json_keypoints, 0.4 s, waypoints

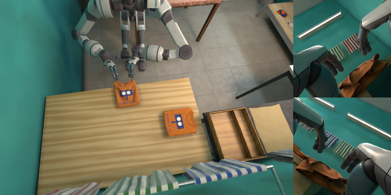R 646 -128 796, 83 30 -47, 41 25 88, 78, tips 21 9 153, 30 107 155, 5 108 154. L 626 5 797, 88 -2 -47, -47 12 -88, 78, tips 21 -9 153, 30 -107 155, 6 -107 154. Base. Camera 1187 86 1814, -33 4 -94, 3 100 3
{"right": {"points": [545.8, -163.3, 852.7, 625.6, -140.1, 753.1, 665.7, -115.6, 839.4], "thumb": [20.9, 8.8, 153.2], "index": [29.8, 107.3, 154.7], "middle": [5.4, 107.5, 154.5]}, "left": {"points": [520.5, 7.4, 853.3, 603.5, 10.6, 753.9, 649.0, -1.0, 839.5], "thumb": [21.0, -9.1, 153.2], "index": [29.9, -107.1, 154.7], "middle": [5.9, -107.2, 154.4]}, "base": [0.0, 0.0, 0.000]}

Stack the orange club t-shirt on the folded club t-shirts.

{"right": {"points": [545.9, -179.8, 804.9, 640.5, -129.6, 730.9, 662.0, -126.4, 829.5], "thumb": [21.1, 7.2, 153.2], "index": [29.7, 108.4, 154.6], "middle": [5.4, 108.8, 154.4]}, "left": {"points": [516.7, 14.2, 801.7, 622.3, -3.9, 727.2, 643.7, -1.0, 827.2], "thumb": [21.8, -6.3, 153.2], "index": [29.9, -109.2, 154.7], "middle": [6.0, -108.4, 154.4]}, "base": [-0.2, 0.0, 0.000]}
